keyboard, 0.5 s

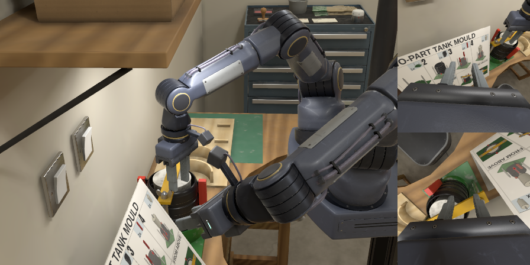R -70 648 1015, 0 100 0, -53 0 -85, 40. L -32 534 714, -63 57 52, 63 0 77, 34. Base. Camera 1662, -2 45 89, 100 3 0

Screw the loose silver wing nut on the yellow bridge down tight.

R> a31 f1 s18 q7
